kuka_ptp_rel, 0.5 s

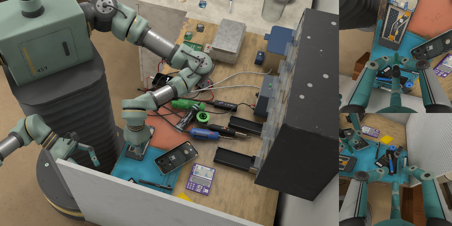R joints 78 31 -126 142 15 -94 -131, 411 -30 141, 71 50 -50, 49 -86 -15, 36, tips 0 -26 146, 23 13 147, -22 12 146. L joints 66 40 -81 124 110 -116 34, 387 158 99, 0 0 -100, -6 100 0, 6, tips 0 14 146, 10 -5 147, -8 -3 146. Torso joints 376. Base. Camera 1015 -79 1259, -50 29 -82, 48 87 1

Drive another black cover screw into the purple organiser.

R: PTP_REL {A1 -0.11, A2 -0.01, A3 -0.08, A4 -0.15, A5 -0.21, A6 0.10, A7 0.01}
R: GRIP(35.7)
L: PTP_REL {A1 -5.73, A2 -0.41, A3 7.09, A4 0.57, A5 2.34, A6 -7.62, A7 -57.62}
L: GRIP(34.3)
SET_torso({t1 1.0})
